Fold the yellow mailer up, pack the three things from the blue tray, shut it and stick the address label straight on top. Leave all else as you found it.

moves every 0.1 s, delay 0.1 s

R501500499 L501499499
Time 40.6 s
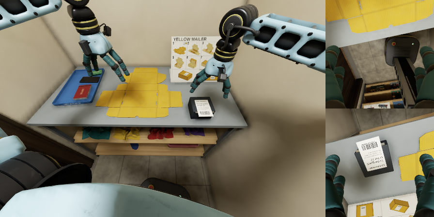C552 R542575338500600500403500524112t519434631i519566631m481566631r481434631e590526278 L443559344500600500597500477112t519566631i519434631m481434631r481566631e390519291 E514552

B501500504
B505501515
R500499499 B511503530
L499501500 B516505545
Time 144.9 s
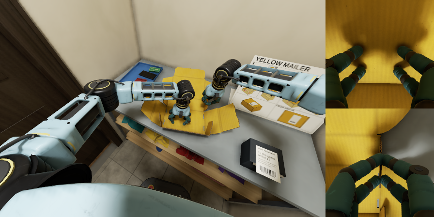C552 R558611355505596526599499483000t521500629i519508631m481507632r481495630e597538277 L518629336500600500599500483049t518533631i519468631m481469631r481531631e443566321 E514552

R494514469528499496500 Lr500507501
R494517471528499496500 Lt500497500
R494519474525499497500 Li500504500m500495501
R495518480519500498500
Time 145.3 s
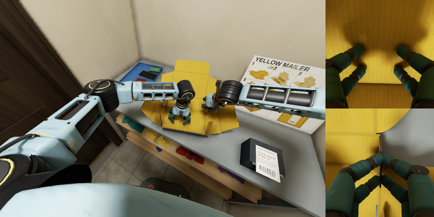C552 R558612349510584553599499483000t521500629i519509631m481507632r481495630e604538271 L518630337500600500599500483047t518532631i519469631m481469631r481531631e444566321 E514552

R497516488511500500500i500463473r500532475
Rt497521486 Lt500497500
R500512498
hold
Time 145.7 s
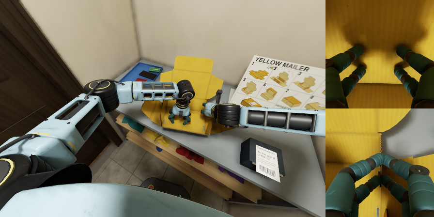C552 R556613345511571570599500484000t521500629i519509631m481508632r481495630e607542268 L518630337500600500599500483047t518531631i519469631m481469631r481531631e444566321 E514552

hold
hold
Rt499511494i500479489m500479489r500518490
Rt500500501i500499500m500499500r500499500 Lm500494501
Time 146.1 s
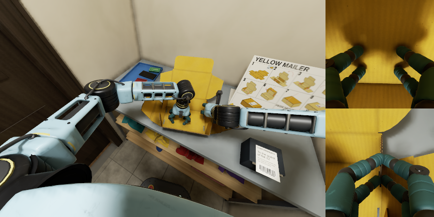C552 R556613344511571570599500484000t521500629i519509631m481508632r481495630e607542269 L518629337500600500599500483047t518531631i519469631m481469631r481531631e444566321 E514552

Rt500498500i500502500m500502500r500498500
Rt499495500i500503499m500503499r500496500
Rt498485502i500509499m500508498r500489500
Rt497471504i500522499m500520498r500478501
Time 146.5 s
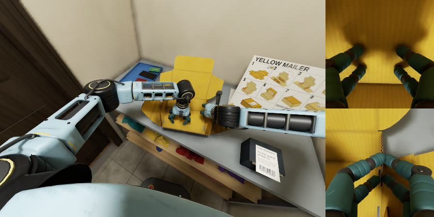C552 R556615344511572568599500484002t522496628i519514631m481514632r481490630e607542269 L518629337500600500599500483047t518531631i519468631m481469631r481531631e444566321 E514552

Rt497469503i500518500m500520498r500482501 Li500505500
Rt498484501i500508500m500511499
Rt499497500m500502500
hold
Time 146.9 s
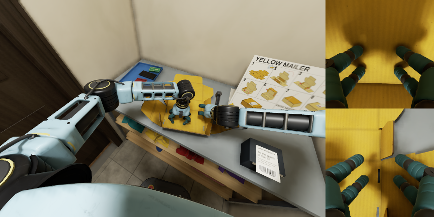C552 R556616344511573567599500483044t519470631i519530631m481530631r481473631e607542269 L517629337500600500599500483046t518531631i519468631m481469631r481531631e443566321 E514552

R500497498
R499490491e502491495
R497481483 Li500506500
R496474476 Lt501498500
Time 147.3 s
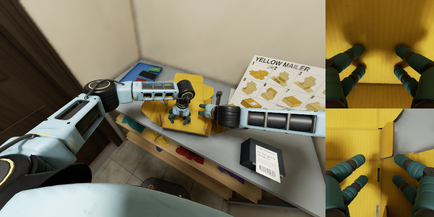C552 R556614342511573567599500484041t519472631i519529631m481528631r481472631e607542268 L517629337500600500599500483046t518531631i519468631m481469631r481531631e443566321 E514552

R498472481496500500500
R504473497489501501500 Lm500495501
R509475513482501502500
R512476523477502504500
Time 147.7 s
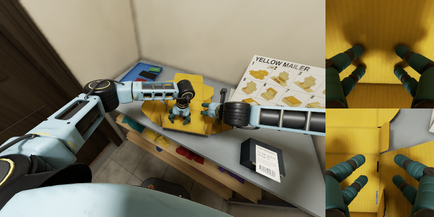C552 R557605338511579561599499483041t519472631i519529631m481528631r481472631e609535264 L517629337500600500599500483046t519530631i519468631m481469631r481531631e443566321 E514552

R512476527476501505500 Lt500499500i500507500
R513476528476501505500 Lt500499499i500507499
R513476528476501505500
R513476528476501505500
